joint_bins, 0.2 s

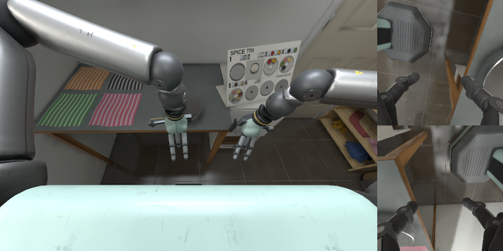R joints 115 64 -122 136 -59 6 -22, 374 -202 870, 0 31 -95, -100 -3 -1, 71, tips 0 -45 146, 23 99 132, 0 44 148, -23 96 135. L joints 112 18 -106 127 -71 12 25, 369 43 901, -1 1 -100, 99 11 -1, 66, tips 0 43 145, 23 -102 129, 0 -41 147, -23 -102 129. Torso joints 664. Base. Head 0 58. Camera 123 -1 1375, 53 0 -85, 0 -100 0

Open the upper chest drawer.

128 128 128 128 128 128 128 247 128 113 127 128 117 134 128 140 127 128 118 134 128 128 128 128 128 128 128 134 128 128 128 128 128 128 128 128 128 128 128 128 128 128 128 128 128 128
